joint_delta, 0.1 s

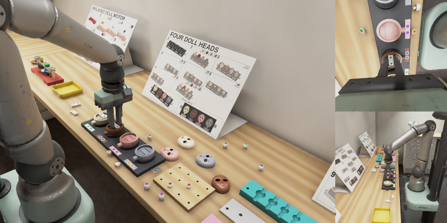R joints -24 -14 -11 138 -3 55 -74, 302 58 58, 0 0 -100, -100 1 0, 17. Torso joints 325. Base. Camera -98 -594 558, 60 61 -52, 73 -68 5

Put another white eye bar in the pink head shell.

R493494515491503515517500 B500500500
